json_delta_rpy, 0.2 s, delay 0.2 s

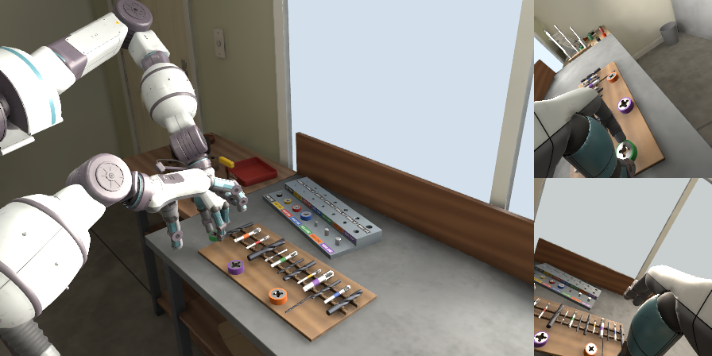R 577 162 283, 12 38 -92, 58 72 37, 119, tips 21 -14 152, 30 130 154, 6 130 154. L 412 437 61, -1 2 -100, -91 42 2, 14, tips 21 -34 153, 23 -83 154, 9 -54 80. Base. Camera 1068 -556 790, -40 81 -44, 91 42 -5

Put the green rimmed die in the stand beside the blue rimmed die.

{"left": {"position": {"x": 40.8, "y": 34.0, "z": 4.3}, "rotation": {"roll": 3.2, "pitch": 2.5, "yaw": 5.1}, "grip": 0.00}}
